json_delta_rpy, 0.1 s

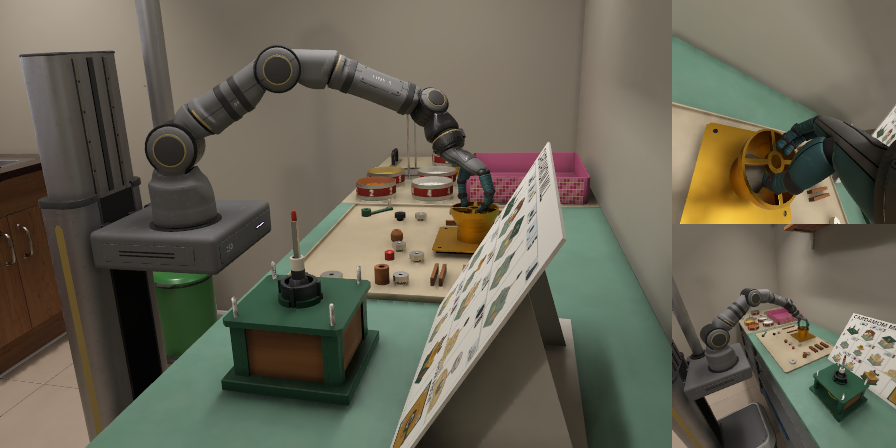R 648 102 893, 3 -2 -100, 78 -63 4, 36, tips 12 15 105, 20 63 105, 5 64 106. Base. Camera 707 -1046 1203, -28 92 -29, 96 27 -6

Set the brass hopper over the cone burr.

{"arm": {"position": {"x": 0.2, "y": 0.0, "z": -1.0}}}
